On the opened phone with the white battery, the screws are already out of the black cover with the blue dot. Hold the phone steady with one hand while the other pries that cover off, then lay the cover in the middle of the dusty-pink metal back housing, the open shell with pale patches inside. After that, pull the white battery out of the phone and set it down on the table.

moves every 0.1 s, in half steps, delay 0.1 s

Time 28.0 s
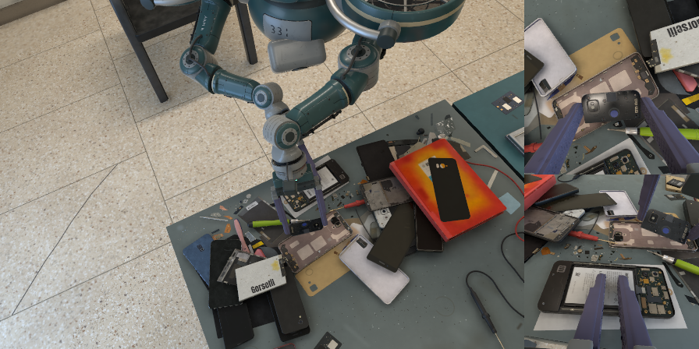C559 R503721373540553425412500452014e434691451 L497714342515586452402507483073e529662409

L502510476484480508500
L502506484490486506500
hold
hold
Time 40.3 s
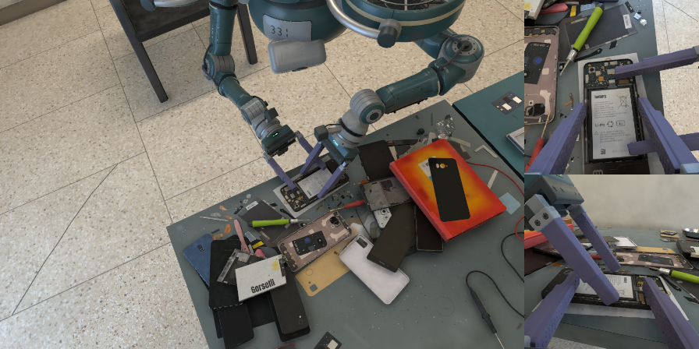C559 R501719377556511418417504444079e440717475 L501721373448580470450500587066e582669415

hold
R500506506502498500500
R500510506
R500510504
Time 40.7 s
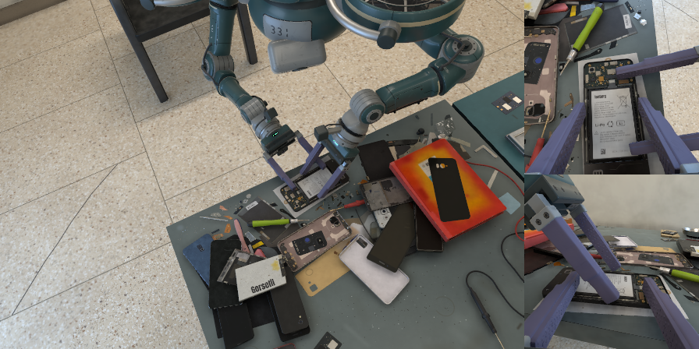C559 R500719377556512418417504444079e440717475 L501721373448580470450500587066e582669415

R500508502502500500500
R502506500
R506504496
R506504494
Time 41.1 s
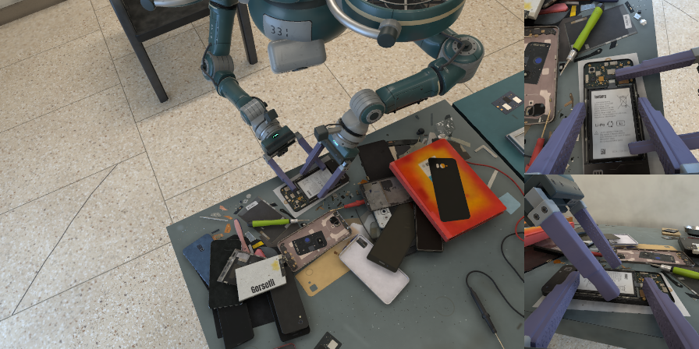C559 R501720377556512418417504444079e439716474 L501721373448580470450500587066e582669415

R508504494
R506502496
hold
hold
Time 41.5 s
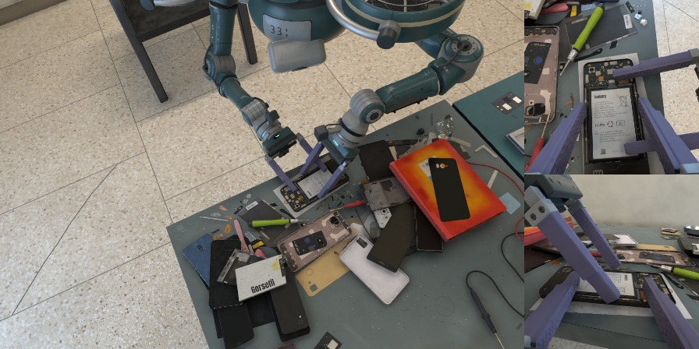C559 R501720376556513418417504444079e441716474 L501721373448580470450500586066e582669415

hold
R504502498
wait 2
R504500498
R504498498
R504496498
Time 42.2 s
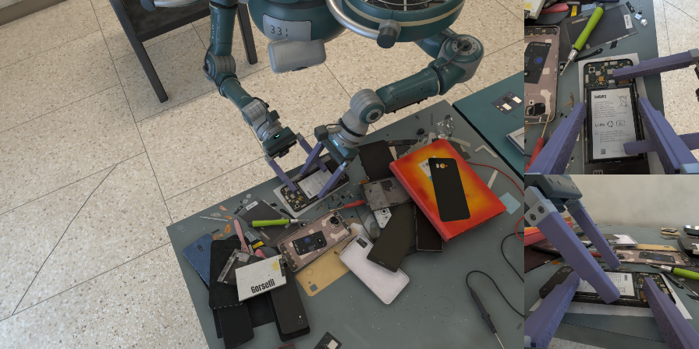C559 R501720376556513418417504444079e441717474 L501721373448580470450500586066e582669415

R504494498
hold
R506492498
R506490498
